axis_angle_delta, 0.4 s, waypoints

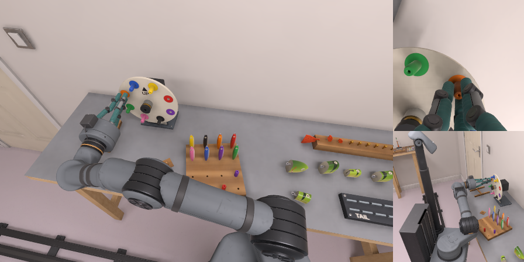R 285 710 198, 92 40 1, -38 87 32, 12. Base. Camera 3 210 668, 51 33 -79, 55 -84 0

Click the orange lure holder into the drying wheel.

position: -0.2 -0.2 0.0; rotation: -0.63 0.72 -0.31 0.1; gripper: 2.9
base: 0.0 0.0 0.0
